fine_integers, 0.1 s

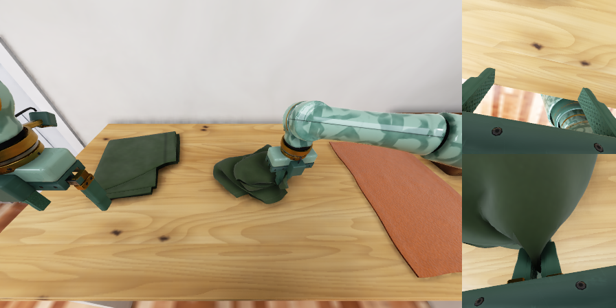R 520 -149 849, 5 2 -100, 16 -99 -1, 7. L 378 301 958, 0 0 -100, 0 -100 0, 110. Base. Head 0 43. Camera 212 0 1240, 73 0 -68, 0 -100 0
51975,-14865,84920,-31111,-2566,-840,673,37784,30138,95764,31411,25,6,11000,0,0,0,10,7495

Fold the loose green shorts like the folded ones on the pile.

52868,-14165,89054,-31033,-2562,-1524,455,37781,30132,95755,31413,24,14,11000,-13,11,1,15,7495
